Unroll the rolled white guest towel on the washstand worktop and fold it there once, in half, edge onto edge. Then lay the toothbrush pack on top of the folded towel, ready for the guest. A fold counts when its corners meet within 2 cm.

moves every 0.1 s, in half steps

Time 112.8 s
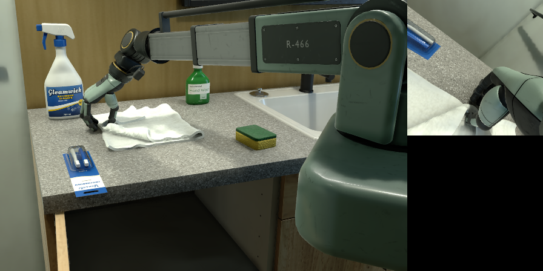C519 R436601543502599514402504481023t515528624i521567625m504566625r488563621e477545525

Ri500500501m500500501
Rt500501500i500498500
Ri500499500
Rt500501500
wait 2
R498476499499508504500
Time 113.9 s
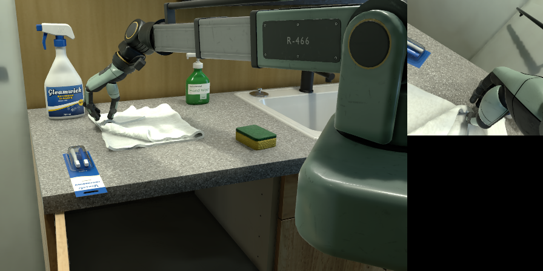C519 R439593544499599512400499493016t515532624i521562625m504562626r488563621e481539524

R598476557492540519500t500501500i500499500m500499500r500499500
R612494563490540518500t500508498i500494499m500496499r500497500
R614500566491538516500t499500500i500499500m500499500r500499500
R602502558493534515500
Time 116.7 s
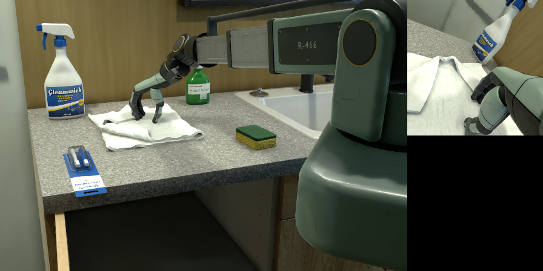C519 R463601562493600505407492537038t515519624i521572625m504573625r487573622e505548531

R491502503t500491500i500505500m500508500r500505500
R491502503501500498500t500493501i500503500r500503500
R491502503t500490501i500506500m500508500r500505500
R493502504t500492501i500503500m500505500r500503500
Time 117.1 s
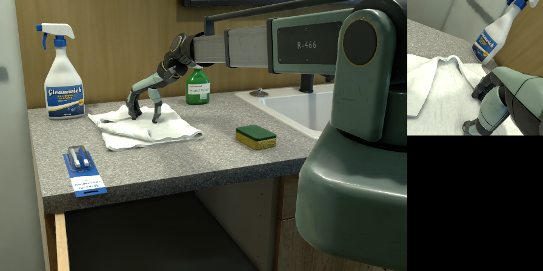C519 R462601563494600505407493537051t515513624i521577625m504581625r487578622e503548532

R493502504t501490500i500506500m500506500r500506500
R493502504i500503500m500500501r500503500
R493504504498500499500t501489499i500506500m500502500r500506500
R493502504i500503500m500499500r500503500
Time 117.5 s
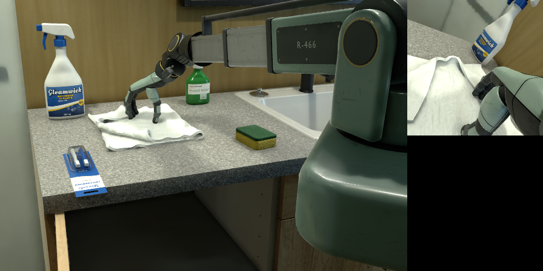C519 R461601563495600505407493537059t515508624i521582625m504583625r487582622e502548532

R493502504t501490499i500506500m500504500r500506500
R493502504i500503500r500503500
R493502502501498498500t500491500i500506500m500506500r500506500
R493502502i500504500r500503500
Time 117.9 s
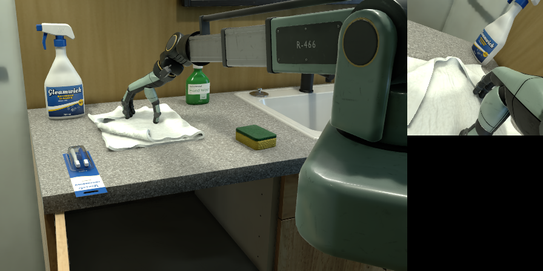C519 R460601564495600504407494537071t515501624i521587625m504587625r487588622e500548533

R493502502t500491500i500506500m500507500r500506500
R493502504500500500500t500495499i500503500m500505500r500503500
R491502503t500493499i500505500m500506500r500505500
R491502503i500504500m500504500
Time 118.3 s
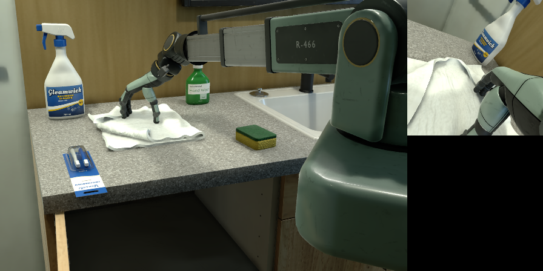C519 R458601565496600504407495537085t515494624i521593625m504595625r487594622e499548534

R491502503t500493499i500507500m500506500r500506500
R493500502t500497500i500503500m500504500r500503500
R493500502t500495499i500504500m500506500r500505500
R493500502t500497500r500502500
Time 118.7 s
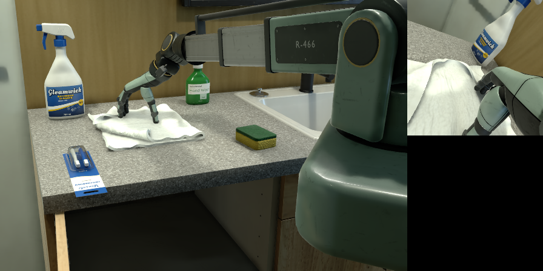C519 R457601565496600504407495537095t515490623i521599625m504601625r487600622e498548534

R491500503500500500500t500495498i500504500m500506500r500505500
Rt500493497i500506499m500506500r500507500
R493500502m500504500
hold
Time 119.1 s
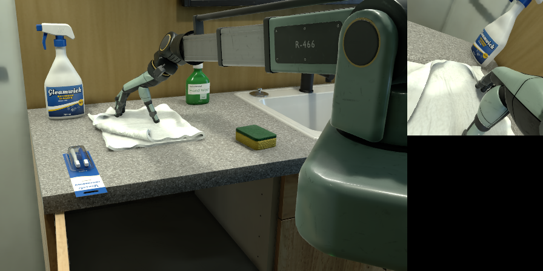C519 R456601565496600504407495537096t515483621i521605624m504606625r487607622e497548535

Rt500499500
Rt500501501
R500500500t500502501
Rt500503501
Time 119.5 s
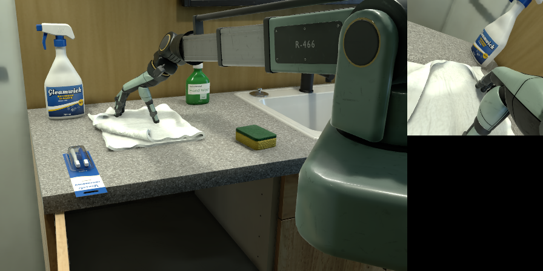C519 R456601565496600504407495537096t515484622i521605624m504606625r487607622e497548535

Rt500503501
Rt500503501
Rt500503501
R500502500t500504501
hold
Rt500504501
Rt500504501
Rt500505502
hold
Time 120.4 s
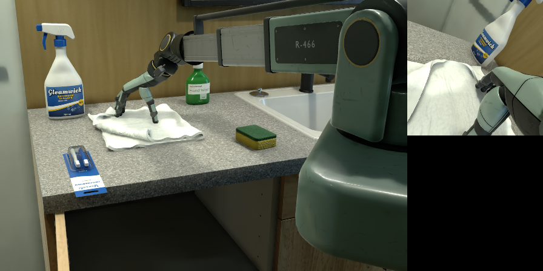C519 R456602565496600504407495537096t515487623i521605624m504607625r487607622e497548535

R498500499t501505502
R491496503500512500500t501505501
R481488507498528501500i500499500m500499500r500499500
R474480511498542501500t500505501i500496501m500495500r500495500
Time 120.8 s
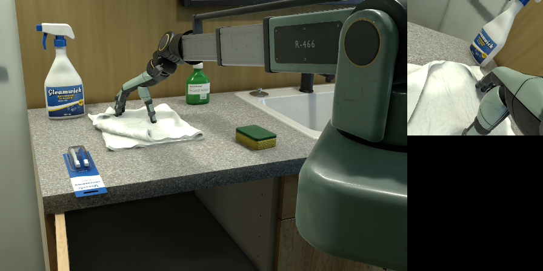C519 R455601566497600504409496542096t515491624i521604625m504606625r487607622e495547534

R474472511498550501500t500506501i500493501m500492500r500492500
R481466507498552501500t499507501i500493500m500490500r500490499
R489462503498552501500t500509500i500495499m500489500r500490499
R496462499498550501500t500510500m500489500r500490500
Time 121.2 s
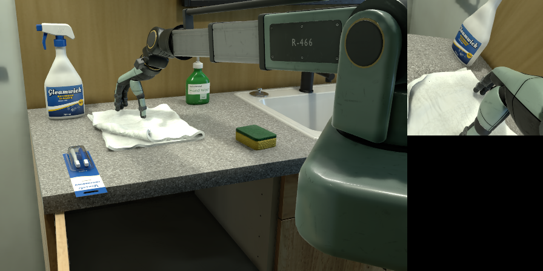C519 R452596567497600502424496565080t515499625i521593627m504595625r487595621e490543530

R499464496498550501500t500509500i500496499m500489500r500490500
R505472491498550499500t500509500i500493500m500489500r500489500
R510480486498552499500t500510500i500490500m500489500r500489500
R515486479498552499500t500509500i500490500m500489500r500489500
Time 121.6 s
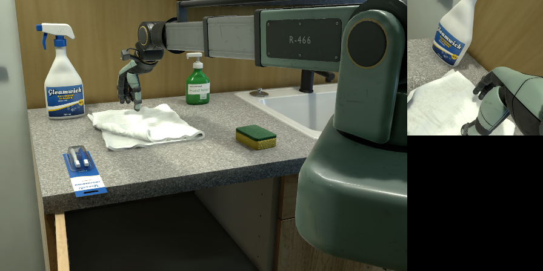C519 R453592566497600502445497584057t515511625i521585626m504581625r487582621e486539524

R520492475498552501500t500509500i500490500m500489500r500489500
R523496472496552501500t500509500i500490500m500489500r500489500
R524500468496552501500t500510500i500490500m500489500r500489500
R524500468496552501500t500510500i500489500m500495500r500495500
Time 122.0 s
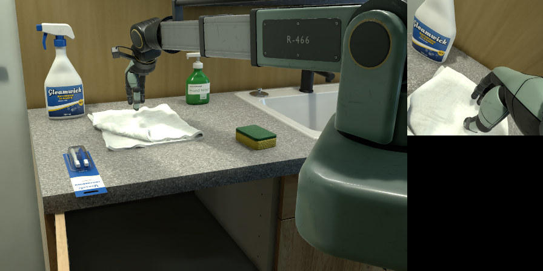C519 R456591562497600500472499596032t515522625i521572626m504567626r487568622e484538516

R524500468498550501500t500510500i500493500m500495500r500495500
R524500468498550499500t500505500i500493500m500497500r500496500
R526500468496550499500t500503499i500496499
R526500470496552499500t501515495i500488497m500494498
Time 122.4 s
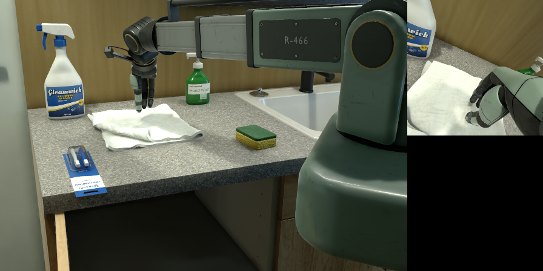C519 R460591556497600500500500600017t515531625i521563626m504562626r487562622e481537510

R526500470496552501500t500501500i500498500m500499500
R524500470496552501500
R526502468496552501500t499494502i500504501
R524502468496550499500
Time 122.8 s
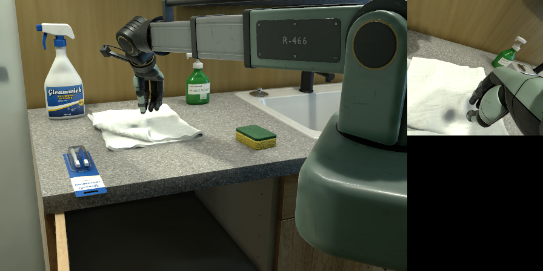C519 R464591552496600498525503597012t515533624i521560626m504561625r487562622e479537506

R524502468496550499500
R518500476498538499500
hold
hold
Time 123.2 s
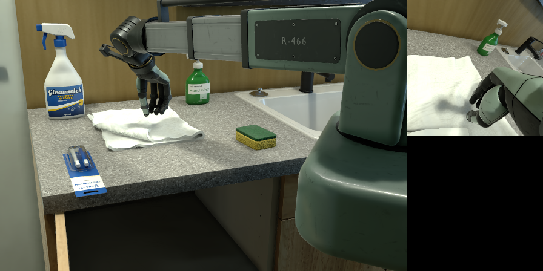C519 R468591547495600498550504587013t515533624i521561625m504561625r487562622e477537504

hold
hold
R500520500
R500540500
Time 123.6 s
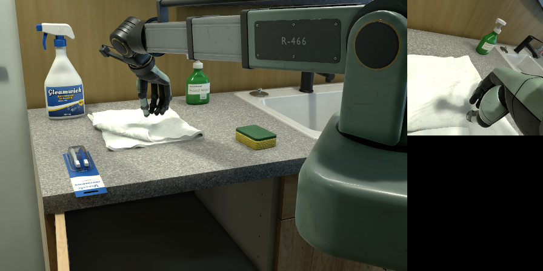C519 R468593547495600498550504586013t515533624i521561625m504561625r487562622e476537504

R500558500
R500560500t500499500i500501500m500501500r500501500
R499544498t500497500i500503500m500503500r500503500
R497524495t500499500i500501500m500501500r500501500
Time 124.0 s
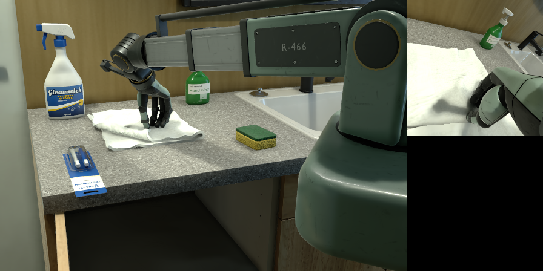C519 R468601547495600498550504586015t515532624i521562625m504562625r487563622e476545504

R496508493t500496500i500504500m500504500r500504500
R494502492t500498500i500502500m500503500r500501500
R494502492501500498500t500493500i500506500m500506500r500504500
R494502492t500495500i500503500m500504500r500501500
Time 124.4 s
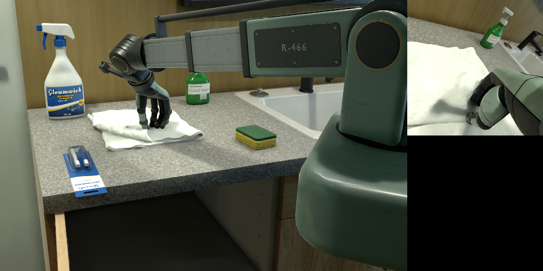C519 R467601546496600498550503586023t515528624i521566625m504566625r487567622e476546503

R494502492t500492500i500506500m500507500r500504500
R494502492m500505501r500502500
R494502492t500490500i500507500m501508501r500505500
R496502493
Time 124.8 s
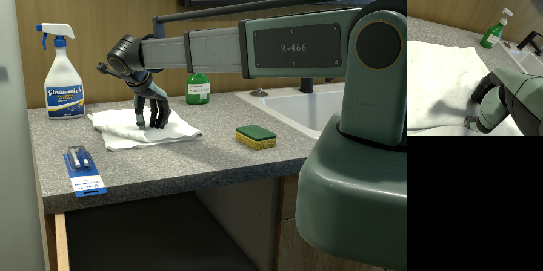C519 R467601544496600499550503586036t515521624i521573625m504572625r487571622e475546502

R496502493500500500500t501490500i500508500m501509500r500506500
R495502494t501492501m500508501
R495502494t501490500i500509500m500510501r500506500
R495502494i500508500m500509501r500505500
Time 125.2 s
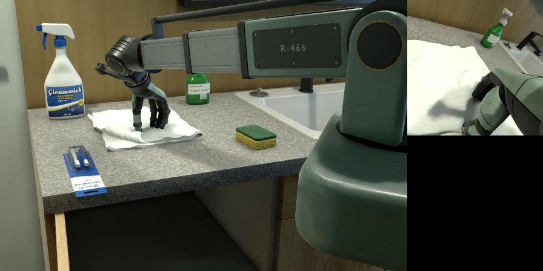C519 R466601543496600499550503586053t516512624i521580625m505579625r487577622e474546500

R495502494t500491499i500510500m500511500r500507500
R495502494m499509500r500504500
R495502494t499493500i500509500m499511500r500506500
R496502493t499494500i500508500m499510500r500505500
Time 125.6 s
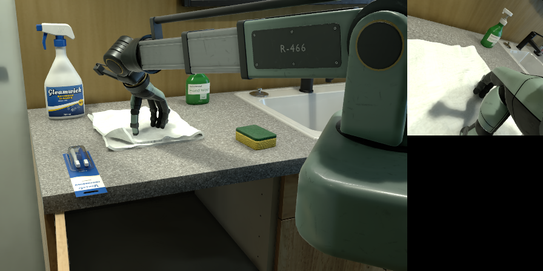C519 R465601542496600499550503586070t515504624i521589625m504589624r487584622e474546499

R496502493t500494500i500508500m500510501r500505500
R496502493t500494500i500507500m500509501r500505500
R495502494i500506499r500504500
R495502494t500495500i500506499m500508500r500505500
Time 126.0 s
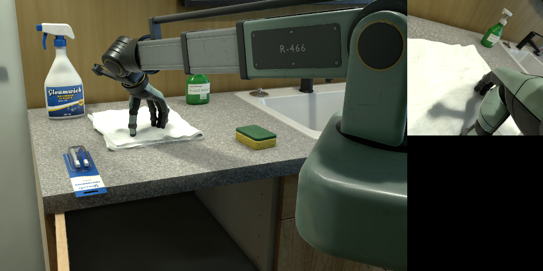C519 R465601541497600499550502586083t515498624i521596625m504596625r487591622e473546498

R495502494t500498500
R495502494t500498500i500505500m500507500r500505500
R495502494t500501501i500503500
R495502494t500500501i500503500m500506500r500504500
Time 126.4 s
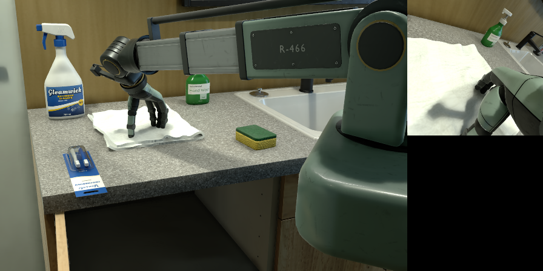C519 R464601540497600499550502586090t515496624i521601625m504601625r487596622e473546497

R495502494r500503500
R495502494t500497500i500503500m500505500r500504500
R495502494t500495499m500505500r500504500
R495500494t500494499i500502500r500504500
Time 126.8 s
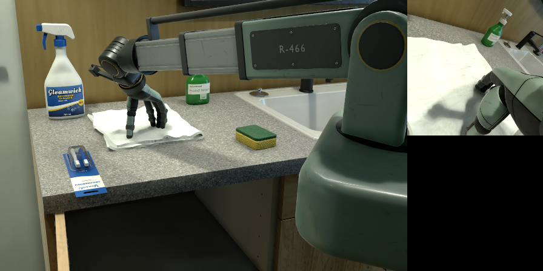C519 R463601539497600499550502586096t515493624i521605625m504605625r487601622e472546496

R495502494t500494498i501503499m501505500r500504500
R495502494i501501500m501503500
R495502494t500496499i501503499m501505500r500504500
R495500494t500498500
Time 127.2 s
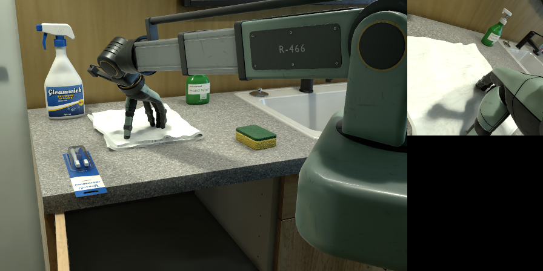C519 R463601538497600499550502586096t515487623i522608623m504609625r487606622e472546495

R495500494m500502500
hold
Ri499499500m500499500
Ri499497501m500497500
R500500500500500500500m500496501
Rm500496501
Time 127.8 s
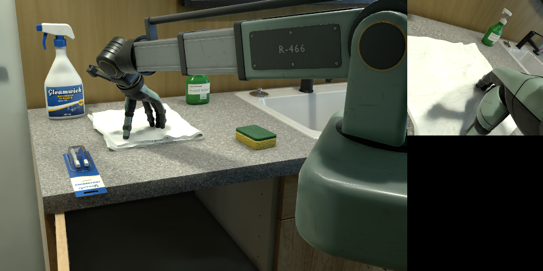C519 R462601537497600499550502586096t515487623i521607624m504610625r487607622e471546495

Ri500498501m500496501
Rm500496501
R498500499t500506502i500494502m500495501r500499500
R493490489t500509502i500491502m500493501r500496500
R482474476500496500500t500512501i500489501m500491500r500492500
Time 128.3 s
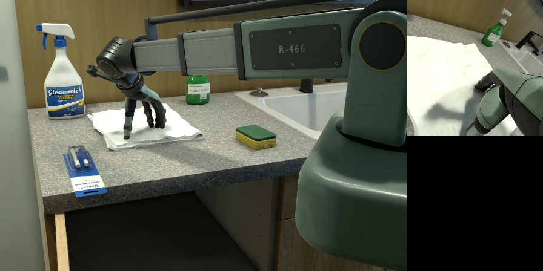C519 R462601537497600500550502586096t515492624i521601626m504606625r487605622e471546494

R467448463501492498500t500512500i500489500m500489500r500490500
R451426454501488498500t500510500i500491500m500489500r500490500
R427428444499488496500t500509500i500491500m500489500r500490500
R406446436499488496500t500505500i500497500m500489500r500490500
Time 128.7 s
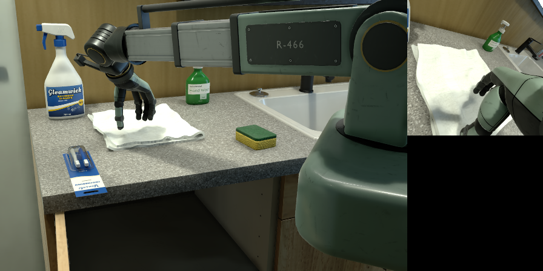C519 R456592530498600500546501589069t515506625i521588626m504592625r487592622e466538488

R400468436499488496500t500504500i500498500m500495500r500496500
R410482446501490498500m500499500r500496500
R438490462t501515499i500492499m500498499
R466494481t500501500i500500499m500498500
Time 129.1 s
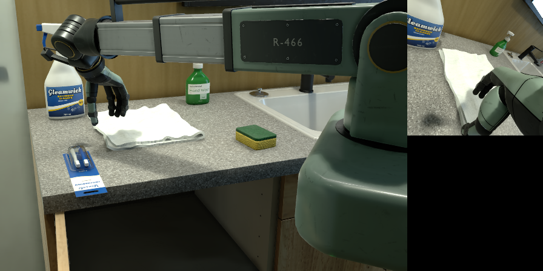C519 R441587521500600500541500591058t515512625i521584626m504586625r487586622e454535480

Rt500497500i500500499
Ri500502500
hold
hold
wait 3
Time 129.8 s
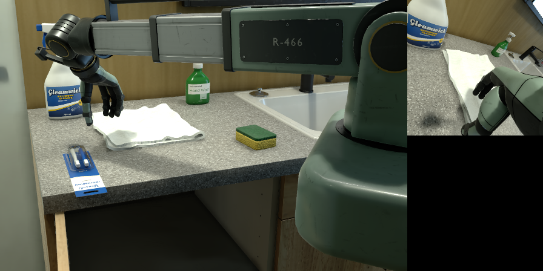C519 R440587520500600500541500591060t515509625i521584625m504584625r487585622e453534479

R501498502
hold
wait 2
R504504499501514498500t500501500i500499500m500499500r500499500
R510510501501528498500t500504500i500495500m500495500r500496500
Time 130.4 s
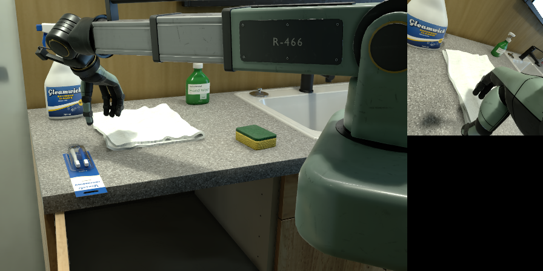C519 R440587520500600500542500591060t515509625i521584625m504584625r487585622e453534480

R515514500501540498500t500508500i500492500m500492500r500492500
R516516503502544499500t500510500i500490500m500490500r500490500
R516516501503546497500t500511500i500489500m500489500r500489500
R516516501503546497500t500509500i500495500m500495500r500495500
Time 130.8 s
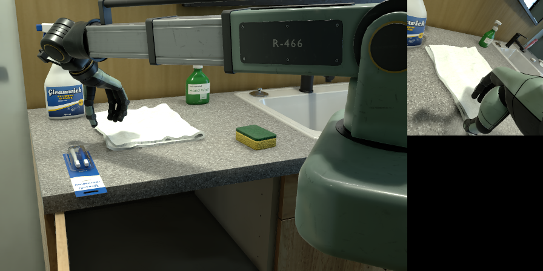C519 R442589520501600501561499579038t515519625i521573625m504573625r487574622e449537482

R516518501501546496500t500503500i500496500m500495500r500495500
R516518503501546498500i500501500m500499500
R514518502501546498500t500504499i500496500m500497500
R511518503502544499500t500501500i500499500m500499500
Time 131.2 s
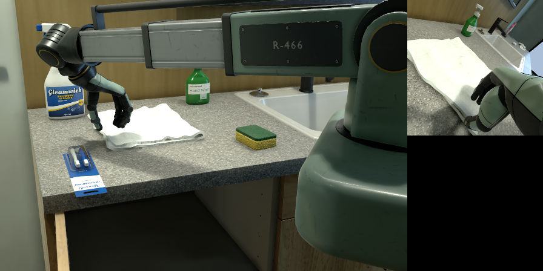C519 R445593520502600502580497561031t515524624i521570625m504569625r487569622e445540486

R512524502501536498500t500504499m500498499
R512532502501526498500t500500501m499500500
R512542502t500500501
R510544503t500499500m500501500
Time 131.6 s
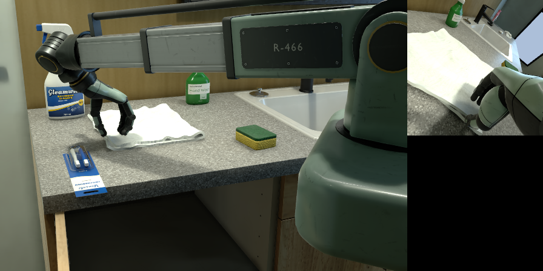C519 R447597521503600502589496546028t515525625i521569625m504568625r487569622e443544490

R506534502
hold
hold
Rt500502500i500499500m500499500r500498500
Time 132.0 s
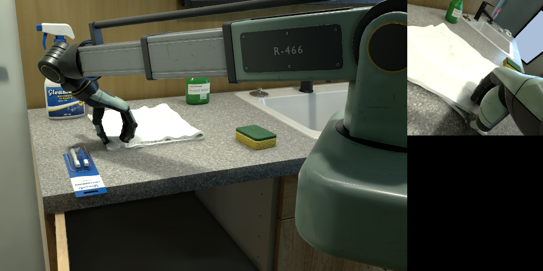C519 R448602521504600502589496546028t515525624i521569625m504568625r487569622e444548490

Rt500504500i500496500m500496500r500496500
Rt501512498i500494499m500498500r500495500
Rt502524492i500487496m500494498r500495500
Rt503531487i499482494m500491497r500496500
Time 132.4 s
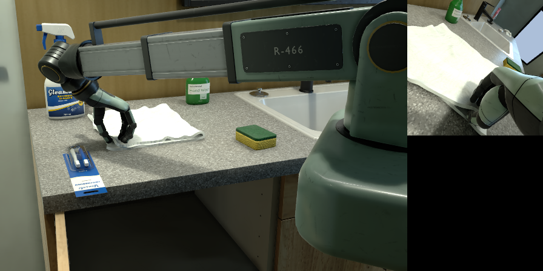C519 R448602521504600502589496546017t516533623i521564625m504565625r487565622e444548490

Rt503524489i499485495m500491497r500496500
R498498501i499487496
R499482502t503517492i500486495m500495499r500497500
R500468500t503518491i500485495m500495499r500497500
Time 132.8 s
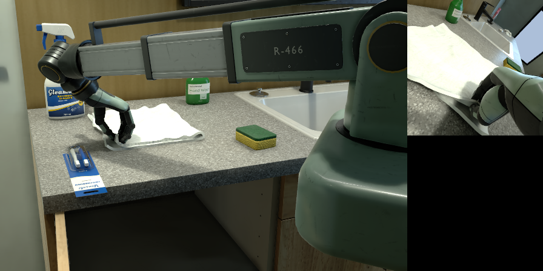C519 R448601521504600502589496546000t516546619i520559624m504558623r487560622e443547490

R500468500t503519491i500484494m500494499r500497500
Rt502519490i499483494m501494498r500497500
Rt502520490i499482493m501494498r500497500
Rt502521489m501494498r500497500
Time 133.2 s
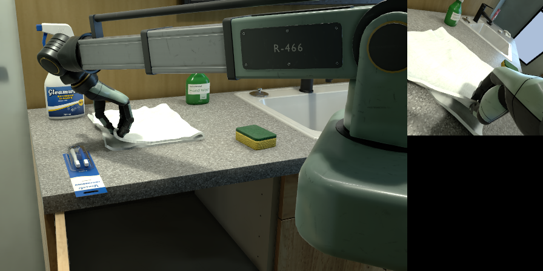C519 R448597521504600502589496546000t517546620i520559624m504556623r487556622e444544490

Ri499482493m500493498
Ri499481492r500498500
R499498496t503522488m500493497
R495500488i501481492
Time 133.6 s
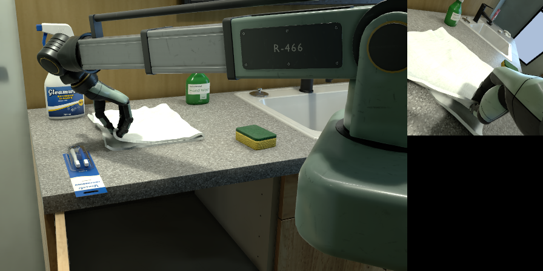C519 R448597521504600502589496546000t516546620i519558625m504555624r487554622e444544490

R493502483m501493497r500499499
R491506481t503523488
R490512484r500499500
R491518489i498480492m500493497
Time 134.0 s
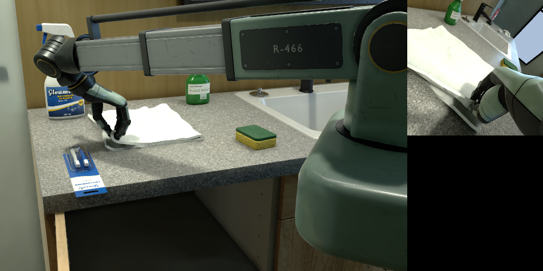C519 R447598518504600502589496546000t518546621i522558625m505555624r487553621e443545487

R492518493t501519490i498483493m500495497r500501500
Rt499504497i497493497m500502499r500507500
Rt497486503i497505500m500510501r500511500
Rt498480504i498509500m500513502r501508499
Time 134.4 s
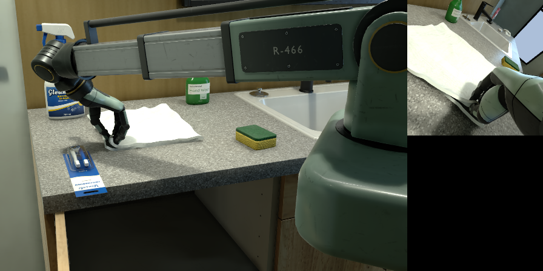C519 R446600517504600502589496546000t516545621i522559625m504558624r487559622e442547487

Rt499478504i499510500m500512502r500509500
Rt500488502i500506501m500505501
Rt500497500m500501500
hold
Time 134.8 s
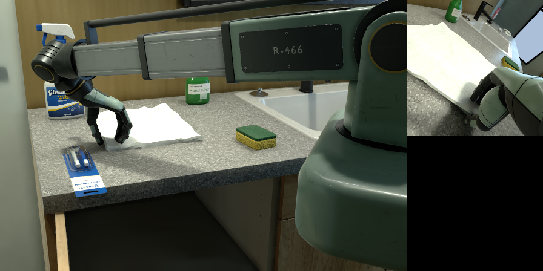C519 R446600517504600502589496546027t515526624i521568626m504568625r487568622e442547487

Ri500499500
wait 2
R498480499500502500500t500497500i500503500m500503500r500504500
R494460494t500493500i500507500m500506500r500507500
R485440474499506502500t500490500i500510500m500509500r500510500
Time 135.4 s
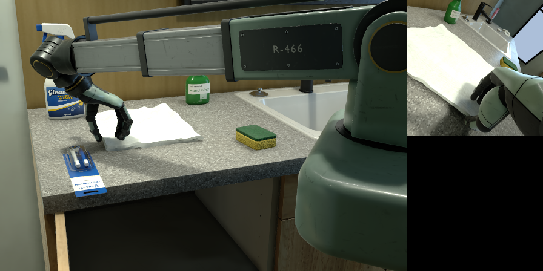C519 R445597517504600502589496545035t515522624i521572626m504572625r487573622e441545487

R475434451499508502500t500489500i500511500m500511500r500510500
R469446422499510502500t500489500i500511500m500511500r500511500
R465466402499510502500t500489500i500511500m500511500r500511500
R464482391499508502500t500492500
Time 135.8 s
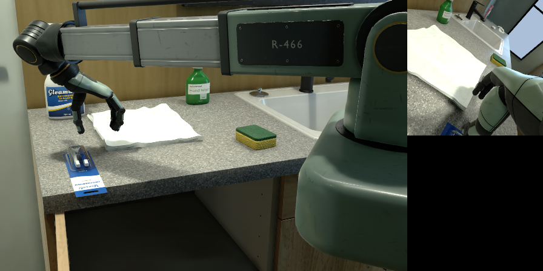C519 R440589504502600501591497540063t515508624i521586626m504586625r487587622e438537479

R464490391498508501500
R470492405498508501500
R475492423
R485494454
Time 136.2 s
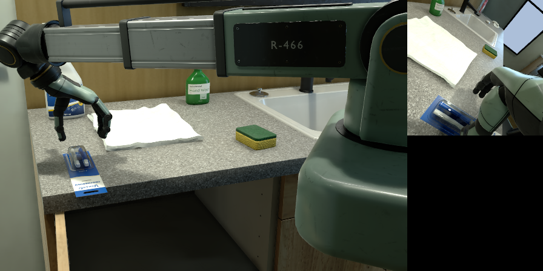C519 R436588489502600501593498537068t515505624i521588626m504588625r487589622e434536466

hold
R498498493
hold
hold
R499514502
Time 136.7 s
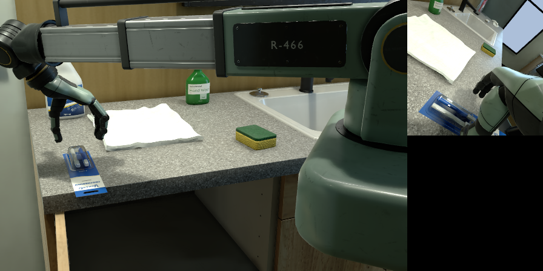C519 R435588487501600500593498537068t515505624i521588626m504588625r487589622e433535463

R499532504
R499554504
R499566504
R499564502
